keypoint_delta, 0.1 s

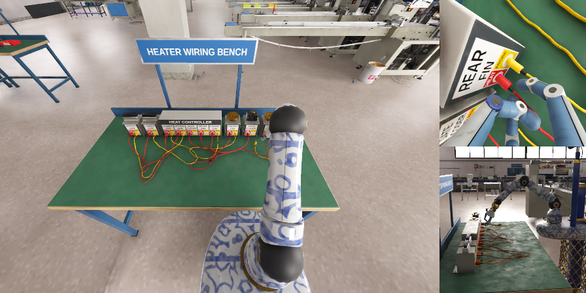R 307 668 672, 1 86 51, 2 51 -86, 27, tips 0 28 101, 15 7 145, -17 8 145. Base. Head 0 49. Camera 712, 0 75 66, 100 0 0

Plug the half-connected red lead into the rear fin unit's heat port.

R500500500500503496500498504t500499498i500502502m501501501 B500500500
